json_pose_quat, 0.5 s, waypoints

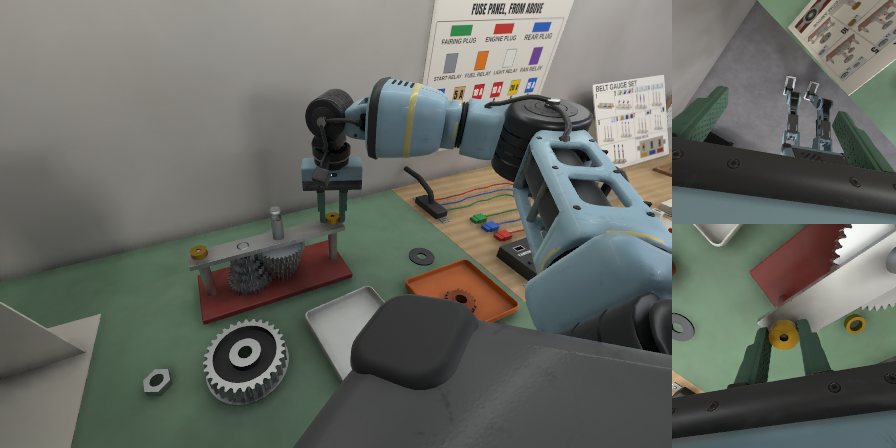R 476 -501 133, 0 -1 -100, 78 63 -1, 29. L 425 261 398, 0 0 -100, 0 -100 0, 110. Base. Head -54 36. Camera 151 -71 499, 48 -65 -58, -81 -59 0
{"right": {"position": [0.476, -0.501, 0.133], "rotation": [0.002, 0.433, 0.901, -0.004], "gripper": 0.029}, "left": {"position": [0.425, 0.261, 0.398], "rotation": [0.001, -1.000, 0.000, 0.000], "gripper": 0.110}, "base": [0.000, 0.000, 0.000], "head": [-0.937, 0.623]}

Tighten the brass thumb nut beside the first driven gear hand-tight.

{"right": {"position": [0.478, -0.500, 0.134], "rotation": [0.005, 0.842, 0.540, -0.001], "gripper": 0.000}, "left": {"position": [0.424, 0.261, 0.399], "rotation": [0.000, -1.000, 0.000, 0.001]}, "head": [-0.936, 0.624]}
